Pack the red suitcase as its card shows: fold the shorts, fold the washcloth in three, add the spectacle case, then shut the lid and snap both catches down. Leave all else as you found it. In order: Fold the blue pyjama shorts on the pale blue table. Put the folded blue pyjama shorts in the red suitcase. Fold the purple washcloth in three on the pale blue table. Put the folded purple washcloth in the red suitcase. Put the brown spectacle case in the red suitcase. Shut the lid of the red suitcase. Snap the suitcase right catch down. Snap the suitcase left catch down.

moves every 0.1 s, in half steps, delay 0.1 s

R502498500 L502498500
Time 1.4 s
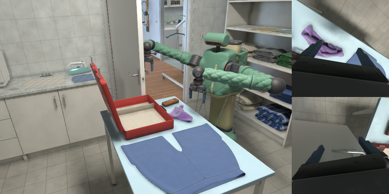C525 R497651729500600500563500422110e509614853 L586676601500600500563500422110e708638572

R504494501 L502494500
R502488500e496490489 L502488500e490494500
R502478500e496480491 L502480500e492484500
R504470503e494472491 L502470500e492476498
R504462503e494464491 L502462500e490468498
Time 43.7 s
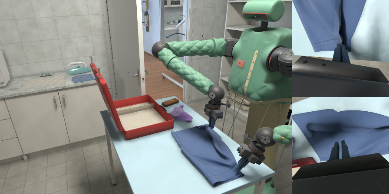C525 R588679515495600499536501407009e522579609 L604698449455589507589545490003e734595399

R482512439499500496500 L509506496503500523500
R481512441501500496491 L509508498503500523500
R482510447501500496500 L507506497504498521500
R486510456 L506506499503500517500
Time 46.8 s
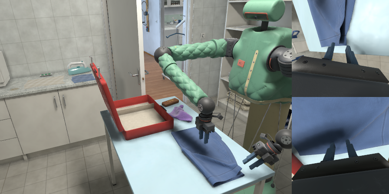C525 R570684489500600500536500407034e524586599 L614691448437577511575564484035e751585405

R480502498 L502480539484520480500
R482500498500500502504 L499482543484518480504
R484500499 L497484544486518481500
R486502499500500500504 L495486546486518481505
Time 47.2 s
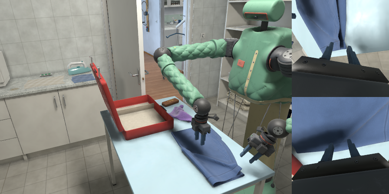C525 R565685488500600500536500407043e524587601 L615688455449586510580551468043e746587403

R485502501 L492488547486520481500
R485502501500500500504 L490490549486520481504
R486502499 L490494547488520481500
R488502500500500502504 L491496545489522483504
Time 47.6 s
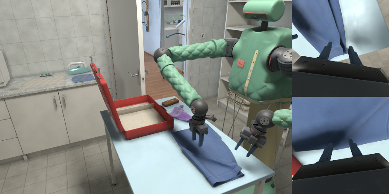C525 R562686488500600500536500407051e524588601 L613686464463593507580535452052e733595399

R490500500 L490498549491526486500
R491500502500500500504 L487500552493526486503e417536489
R491500502e502506492 L484502556493526486500e408534489
R489502502498500500503 L482502556495526487504
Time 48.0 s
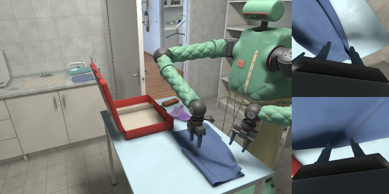C525 R559687487500600500536500407059e524588601 L610686475477597505572520434059e717603396

R490500500 L484504558495528487500
R491502502500500500504 L484506558495528487504
R494502501 L482508560493526486500
R496506501500500500504 L482510558495526487503
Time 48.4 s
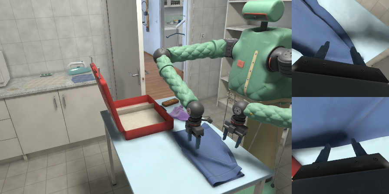C525 R557688487500600500536500407066e524588601 L607687485487599504561512421067e698610395

R496506501 L482510556495528487500e401528514
R498508502 L485512552495526487500e405522517
R500518502 L486520546496520491500e425526517
R500528502 L488528536498512498500
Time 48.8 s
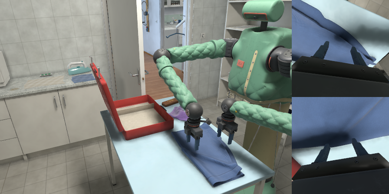C525 R555690487500600500536500407070e524589601 L602690498499600501542502409070e676617398

R500526500 L492526527500508500500
R502516500 L496518518
R502506502 L500508508500502500500
L501500504
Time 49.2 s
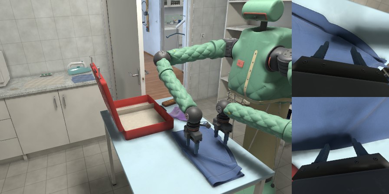C525 R555695487500600500536500407070e524593600 L600695504500600501536501407070e669622401

hold
hold
R502500502 L496500501
R502504502 L494504499
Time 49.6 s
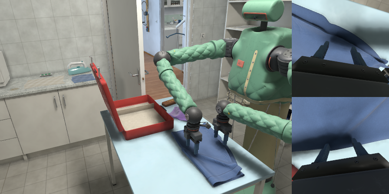C525 R555696487500600500536500407070e524593600 L600696504500600501536501407070e668622401

R504508503 L492508498
R504510503 L492512498498500502500
R502512502 L494514501
R502514502 L498514502
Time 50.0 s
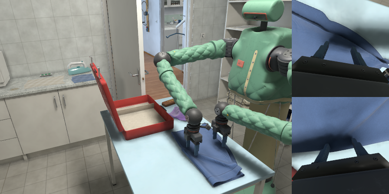C525 R555698487500600500536500407070e524594600 L598699503500600500536500407070e668623401

R502516502 L500516502
R500514502 L502516502
R500512502 L502514502
R502508502 L502508502
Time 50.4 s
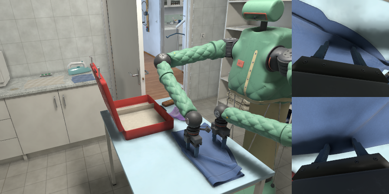C525 R555702487500600500536500407070e525597599 L598703503500600500536500407070e668625402

L502502502
R502498502
L502498502
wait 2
R502500502 L502500502
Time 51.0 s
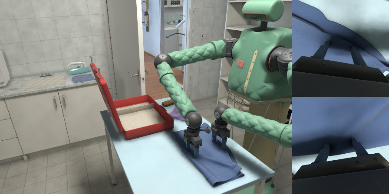C525 R555703487500600500536500407070e525598599 L598704503500600500536500407070e668626402

R502502502 L502502502
R502504502 L502502502
R502502502 L500502502
R502504502 L500504502
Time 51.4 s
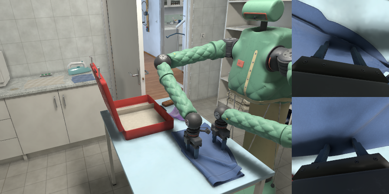C525 R555704487500600500536500407070e525598599 L598704503500600500536500407070e668626402

hold
R502502502 L502500502
hold
hold
